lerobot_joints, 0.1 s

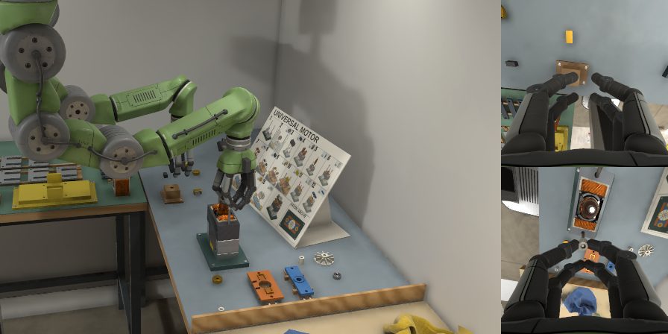R joints -12 2 52 56 125 142 122, 532 -100 989, 0 0 -100, 97 26 0, 9, tips 18 -14 146, 18 11 146, -18 6 146, -18 -7 146. L joints 10 -18 59 59 137 124 -138, 469 269 910, 0 0 -100, 10 -99 0, 19, tips 18 17 146, 18 -17 146, -18 -17 146, -18 17 147. Torso joints 824. Base. Camera 123 -1384 1703, 30 86 -42, 95 -30 7
{"right_j1.pos": -12.2, "right_j2.pos": 1.6, "right_j3.pos": 52.1, "right_j4.pos": 56.1, "right_j5.pos": 124.5, "right_j6.pos": 141.9, "right_j7.pos": 121.8, "right_grip.pos": 7, "right_thumb_x.pos": 18.3, "right_thumb_y.pos": -13.9, "right_thumb_z.pos": 146.5, "right_index_x.pos": 18.4, "right_index_y.pos": 11.1, "right_index_z.pos": 146.5, "right_middle_x.pos": -18.4, "right_middle_y.pos": 5.6, "right_middle_z.pos": 146.0, "right_ring_x.pos": -18.4, "right_ring_y.pos": -6.5, "right_ring_z.pos": 146.2, "left_j1.pos": 10.5, "left_j2.pos": -17.6, "left_j3.pos": 58.6, "left_j4.pos": 58.6, "left_j5.pos": 136.9, "left_j6.pos": 123.9, "left_j7.pos": -137.7, "left_grip.pos": 15, "left_thumb_x.pos": 18.1, "left_thumb_y.pos": 17.3, "left_thumb_z.pos": 146.4, "left_index_x.pos": 18.4, "left_index_y.pos": -17.3, "left_index_z.pos": 146.1, "left_middle_x.pos": -18.4, "left_middle_y.pos": -17.2, "left_middle_z.pos": 146.3, "left_ring_x.pos": -18.4, "left_ring_y.pos": 17.2, "left_ring_z.pos": 146.7, "t1.pos": 823.8, "forward.pos": 0.0, "left.pos": 0.0, "turn_left.pos": 0.0}

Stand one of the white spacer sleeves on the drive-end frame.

{"right_j1.pos": -12.2, "right_j2.pos": 2.7, "right_j3.pos": 46.5, "right_j4.pos": 58.0, "right_j5.pos": 128.5, "right_j6.pos": 136.5, "right_j7.pos": 125.8, "right_grip.pos": 0, "right_thumb_x.pos": 18.3, "right_thumb_y.pos": -7.6, "right_thumb_z.pos": 144.7, "right_index_x.pos": 18.4, "right_index_y.pos": 3.3, "right_index_z.pos": 143.5, "right_middle_x.pos": -18.4, "right_middle_y.pos": -1.7, "right_middle_z.pos": 143.3, "right_ring_x.pos": -18.4, "right_ring_y.pos": -0.1, "right_ring_z.pos": 143.7, "left_j1.pos": 10.5, "left_j2.pos": -17.6, "left_j3.pos": 58.6, "left_j4.pos": 58.6, "left_j5.pos": 136.9, "left_j6.pos": 123.9, "left_j7.pos": -137.7, "left_grip.pos": 15, "left_thumb_x.pos": 18.1, "left_thumb_y.pos": 16.8, "left_thumb_z.pos": 146.7, "left_index_x.pos": 18.4, "left_index_y.pos": -17.2, "left_index_z.pos": 146.2, "left_middle_x.pos": -18.4, "left_middle_y.pos": -17.5, "left_middle_z.pos": 146.4, "left_ring_x.pos": -18.4, "left_ring_y.pos": 17.5, "left_ring_z.pos": 146.8, "t1.pos": 823.8, "forward.pos": 0.0, "left.pos": 0.0, "turn_left.pos": 0.0}
